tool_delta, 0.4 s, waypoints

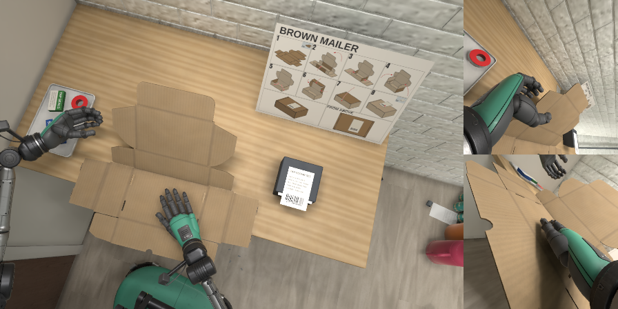R -165 1065 60, -14 95 27, -44 -31 84, 29, tips 56 104 75, 27 143 97, 4 153 102, -17 144 99, -40 123 85. L -384 862 316, 100 1 0, 0 -37 -93, 50, tips 15 -14 125, 21 -79 125, 4 -79 125, -13 -80 122, -28 -81 110. Base. Camera 1874, 0 97 25, 100 0 0

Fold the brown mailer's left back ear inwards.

R499492511507502500485t501500500i500499501m498487512r500501497l500500499 L486501494498484507490t500495500i500505500m500505500r500505500l500503500 B500500500
